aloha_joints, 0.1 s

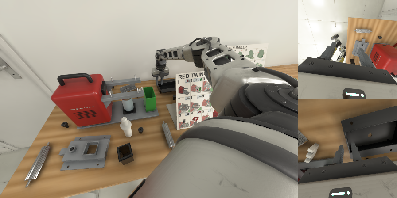R joints 89 54 -118 48 -70 69 18, 501 -518 69, 0 0 -100, -47 -89 0, 24. L joints 135 63 -111 106 -65 103 93, 380 301 358, 0 0 -100, 76 -65 0, 70. Torso joints 435. Base. Head -42 45. Camera 100 -54 511, 53 -47 -71, -67 -74 0
[2.353, 1.093, -1.932, 1.856, -1.139, 1.800, 1.617, 0.64, 1.551, 0.944, -2.056, 0.833, -1.227, 1.201, 0.311, 0.22, 0.435, 0.000, 0.000, 0.000, -0.732, 0.786]

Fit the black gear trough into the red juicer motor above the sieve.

[2.353, 1.093, -1.932, 1.856, -1.140, 1.800, 1.617, 0.64, 1.500, 0.926, -2.048, 0.807, -1.218, 1.158, 0.296, 0.22, 0.435, 0.000, 0.000, 0.000, -0.731, 0.786]
